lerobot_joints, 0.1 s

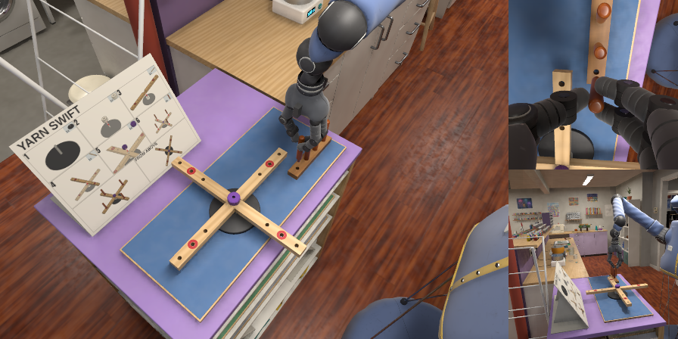R joints 134 25 -126 120 -58 27 5, 646 -87 156, 1 1 -100, -100 10 -1, 4, tips 0 -15 176, 15 11 178, -15 12 178. Torso joints 591. Camera 408 523 908, 31 -50 -81, -85 -53 0
{"j1.pos": 134.5, "j2.pos": 25.3, "j3.pos": -125.6, "j4.pos": 119.8, "j5.pos": -58.2, "j6.pos": 27.1, "j7.pos": 5.3, "grip.pos": 3, "thumb_x.pos": 0.0, "thumb_y.pos": -15.2, "thumb_z.pos": 176.5, "index_x.pos": 15.2, "index_y.pos": 10.8, "index_z.pos": 178.0, "middle_x.pos": -15.2, "middle_y.pos": 11.8, "middle_z.pos": 178.1, "t1.pos": 590.6}

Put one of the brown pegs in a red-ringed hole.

{"j1.pos": 134.8, "j2.pos": 25.3, "j3.pos": -125.4, "j4.pos": 119.5, "j5.pos": -58.5, "j6.pos": 27.8, "j7.pos": 5.1, "grip.pos": 1, "thumb_x.pos": 0.0, "thumb_y.pos": -14.2, "thumb_z.pos": 176.2, "index_x.pos": 15.2, "index_y.pos": 10.4, "index_z.pos": 178.0, "middle_x.pos": -15.2, "middle_y.pos": 10.5, "middle_z.pos": 177.8, "t1.pos": 590.5}
